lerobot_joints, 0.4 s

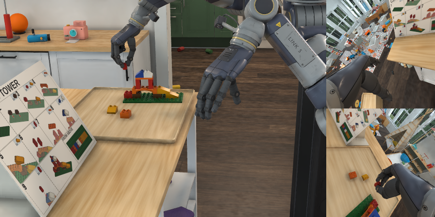R joints -25 108 104 106 -65 -74 -99, 487 -318 171, 0 0 -100, 98 18 0, 4, tips 15 36 123, 24 59 125, 5 52 124, -10 42 56, -22 42 51. L joints 77 60 -51 131 50 -116 43, 369 345 231, 0 0 -100, -91 -42 0, 96, tips 15 12 123, 21 -106 124, 4 -106 125, -13 -107 122, -28 -104 102. Torso joints 558. Base. Camera 714 1312 617, -20 -91 -36, -97 23 -4
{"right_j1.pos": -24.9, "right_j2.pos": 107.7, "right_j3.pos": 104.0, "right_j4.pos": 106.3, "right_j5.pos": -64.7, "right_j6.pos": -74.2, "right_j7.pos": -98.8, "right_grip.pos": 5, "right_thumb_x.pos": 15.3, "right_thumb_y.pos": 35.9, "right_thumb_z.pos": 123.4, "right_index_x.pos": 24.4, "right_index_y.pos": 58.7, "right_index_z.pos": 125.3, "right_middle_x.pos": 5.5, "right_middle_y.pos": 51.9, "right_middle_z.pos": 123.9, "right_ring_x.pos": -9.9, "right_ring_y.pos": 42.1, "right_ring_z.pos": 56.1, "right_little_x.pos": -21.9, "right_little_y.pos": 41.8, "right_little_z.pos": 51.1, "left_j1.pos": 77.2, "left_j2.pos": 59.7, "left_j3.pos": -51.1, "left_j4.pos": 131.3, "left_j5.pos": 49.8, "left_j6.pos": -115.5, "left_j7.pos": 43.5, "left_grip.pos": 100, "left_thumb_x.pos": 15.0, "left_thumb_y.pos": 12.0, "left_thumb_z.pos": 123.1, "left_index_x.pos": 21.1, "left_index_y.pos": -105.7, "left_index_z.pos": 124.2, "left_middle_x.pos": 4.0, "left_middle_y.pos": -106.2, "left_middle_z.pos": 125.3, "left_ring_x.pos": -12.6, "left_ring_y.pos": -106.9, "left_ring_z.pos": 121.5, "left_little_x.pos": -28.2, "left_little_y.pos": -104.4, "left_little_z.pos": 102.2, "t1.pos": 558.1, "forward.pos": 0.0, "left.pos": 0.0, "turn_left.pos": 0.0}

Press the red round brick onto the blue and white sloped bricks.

{"right_j1.pos": -12.6, "right_j2.pos": 107.1, "right_j3.pos": 104.1, "right_j4.pos": 111.4, "right_j5.pos": -66.1, "right_j6.pos": -84.4, "right_j7.pos": -113.9, "right_grip.pos": 0, "right_thumb_x.pos": 16.9, "right_thumb_y.pos": 52.3, "right_thumb_z.pos": 117.3, "right_index_x.pos": 21.4, "right_index_y.pos": 45.7, "right_index_z.pos": 120.4, "right_middle_x.pos": 5.4, "right_middle_y.pos": 47.4, "right_middle_z.pos": 121.6, "right_ring_x.pos": -10.0, "right_ring_y.pos": 42.3, "right_ring_z.pos": 56.0, "right_little_x.pos": -21.4, "right_little_y.pos": 41.4, "right_little_z.pos": 51.4, "left_j1.pos": 77.0, "left_j2.pos": 60.0, "left_j3.pos": -50.7, "left_j4.pos": 131.2, "left_j5.pos": 50.1, "left_j6.pos": -115.7, "left_j7.pos": 43.6, "left_grip.pos": 100, "left_thumb_x.pos": 15.0, "left_thumb_y.pos": 12.0, "left_thumb_z.pos": 123.1, "left_index_x.pos": 21.1, "left_index_y.pos": -105.7, "left_index_z.pos": 124.2, "left_middle_x.pos": 4.0, "left_middle_y.pos": -106.2, "left_middle_z.pos": 125.3, "left_ring_x.pos": -12.6, "left_ring_y.pos": -106.9, "left_ring_z.pos": 121.5, "left_little_x.pos": -28.2, "left_little_y.pos": -104.4, "left_little_z.pos": 102.2, "t1.pos": 556.2, "forward.pos": 0.0, "left.pos": 0.0, "turn_left.pos": 0.0}
